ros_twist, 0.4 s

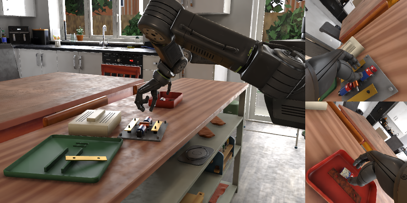R 708 -159 58, 1 0 -100, 88 48 1, 34, tips 13 16 105, 20 63 105, 5 63 105, -8 34 55, -18 33 50. L 537 150 69, -1 0 -100, -87 -50 0, 16, tips 13 -25 104, 20 -54 105, 6 -53 105, -8 -34 55, -18 -33 50. Camera -144 932 346, 62 -75 -23, -76 -64 1

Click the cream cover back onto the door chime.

right_twist: {linear: {x: 0.000, y: 0.000, z: 0.000}, angular: {x: 0.00, y: 0.00, z: 0.00}}
right_gripper: {position: 0.034}
right_thumb: {thumb_x: 0.000, thumb_y: 0.000, thumb_z: 0.000}
right_index: {index_x: 0.000, index_y: 0.000, index_z: 0.000}
right_middle: {middle_x: 0.000, middle_y: 0.000, middle_z: 0.000}
right_ring: {ring_x: 0.000, ring_y: 0.000, ring_z: 0.000}
right_little: {little_x: 0.000, little_y: 0.000, little_z: 0.000}
left_twist: {linear: {x: 0.079, y: 0.074, z: 0.034}, angular: {x: -0.01, y: -0.01, z: 0.02}}
left_gripper: {position: 0.046}
left_thumb: {thumb_x: 0.000, thumb_y: 0.041, thumb_z: 0.000}
left_index: {index_x: 0.000, index_y: -0.039, index_z: 0.000}
left_middle: {middle_x: 0.000, middle_y: -0.038, middle_z: 0.001}
left_ring: {ring_x: 0.000, ring_y: 0.000, ring_z: 0.000}
left_little: {little_x: 0.000, little_y: 0.000, little_z: 0.000}
